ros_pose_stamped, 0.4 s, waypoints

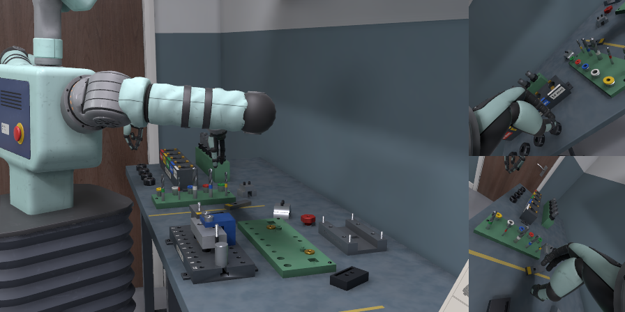R 456 -78 163, 0 0 -100, 77 64 0, 36, tips 13 15 105, 20 63 106, 5 63 105. L 424 328 154, 0 0 -100, -97 26 0, 0, tips 12 -34 103, 15 -43 105, 6 -37 57. Base. Camera -513 -1309 500, 63 75 -20, 77 -64 -1
right_pose: {position: {x: 0.4562, y: -0.0776, z: 0.1631}, orientation: {x: 0.424, y: 0.906, z: 0.001, w: 0.001}}
right_gripper: {position: 0.0357}
right_thumb: {thumb_x: 0.0127, thumb_y: 0.0150, thumb_z: 0.1045}
right_index: {index_x: 0.0205, index_y: 0.0633, index_z: 0.1056}
right_middle: {middle_x: 0.0052, middle_y: 0.0633, middle_z: 0.1051}
left_pose: {position: {x: 0.4242, y: 0.3277, z: 0.1539}, orientation: {x: 0.609, y: -0.793, z: 0.001, w: 0.001}}
left_gripper: {position: 0.0000}
left_thumb: {thumb_x: 0.0123, thumb_y: -0.0337, thumb_z: 0.1033}
left_index: {index_x: 0.0148, index_y: -0.0429, index_z: 0.1049}
left_middle: {middle_x: 0.0055, middle_y: -0.0369, middle_z: 0.0572}
base: {forward: 0.0000, left: 0.0000, turn_left: 0.000}

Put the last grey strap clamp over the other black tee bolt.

right_pose: {position: {x: 0.4553, y: -0.0770, z: 0.1635}, orientation: {x: 0.424, y: 0.906, z: 0.001, w: 0.001}}
right_gripper: {position: 0.0362}
right_thumb: {thumb_x: 0.0129, thumb_y: 0.0144, thumb_z: 0.1046}
right_index: {index_x: 0.0205, index_y: 0.0633, index_z: 0.1055}
right_middle: {middle_x: 0.0052, middle_y: 0.0632, middle_z: 0.1050}
left_pose: {position: {x: 0.4234, y: 0.3283, z: 0.1541}, orientation: {x: 0.609, y: -0.793, z: 0.000, w: 0.001}}
left_thumb: {thumb_x: 0.0123, thumb_y: -0.0368, thumb_z: 0.1031}
left_index: {index_x: 0.0151, index_y: -0.0404, index_z: 0.1041}
left_middle: {middle_x: 0.0055, middle_y: -0.0369, middle_z: 0.0571}
base: {forward: 0.0166, left: 0.0288, turn_left: 0.158}
